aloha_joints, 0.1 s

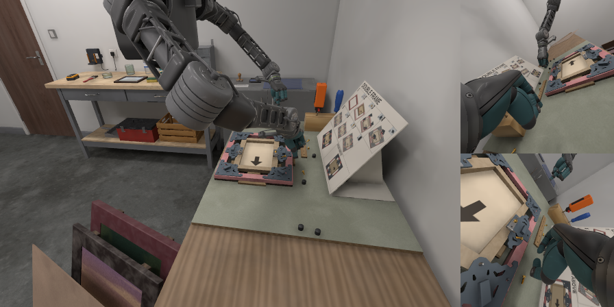R joints 51 40 -93 96 49 -25 -24, 471 -61 908, 36 -3 -93, 8 100 0, 5, tips 17 32 106, 18 62 108, 7 44 74, -10 40 66. L joints 20 78 -65 96 163 -38 -121, 386 324 956, 15 -37 -92, -36 85 -40, 0, tips 21 -44 80, 17 -48 125, 6 -44 75, -10 -40 66. Torso joints 546. Base. Camera 402 -859 1392, -20 83 -52, 98 20 -5
[0.351, 1.362, -1.133, 1.671, 2.847, -0.661, -2.108, 0.00, 0.021, -0.044, 0.080, 0.017, -0.048, 0.125, 0.006, -0.044, 0.075, -0.010, -0.040, 0.066, 0.892, 0.702, -1.626, 1.680, 0.855, -0.443, -0.416, 0.06, 0.017, 0.032, 0.106, 0.018, 0.062, 0.108, 0.007, 0.044, 0.074, -0.010, 0.040, 0.066, 0.546, 0.000, 0.000, 0.000]

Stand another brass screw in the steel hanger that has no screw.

[0.350, 1.358, -1.134, 1.666, 2.847, -0.662, -2.110, 0.00, 0.021, -0.045, 0.080, 0.017, -0.047, 0.124, 0.006, -0.044, 0.075, -0.010, -0.040, 0.067, 1.029, 0.668, -1.756, 1.561, 1.380, -0.406, -0.840, 0.06, 0.017, 0.032, 0.106, 0.018, 0.062, 0.107, 0.007, 0.044, 0.074, -0.010, 0.040, 0.066, 0.548, 0.000, 0.000, 0.000]
